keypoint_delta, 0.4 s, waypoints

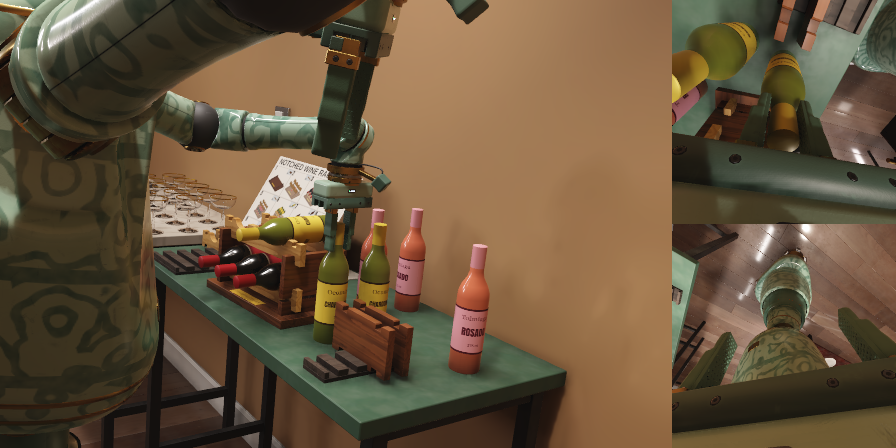R 7 44 619, -13 99 9, -16 6 -98, 110. L 31 299 1272, -1 100 0, -78 -1 -62, 29. Base. Camera 495, 2 20 98, 100 -9 0

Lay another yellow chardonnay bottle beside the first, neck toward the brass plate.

R500500500 L501432500524500519479499483 B500500500
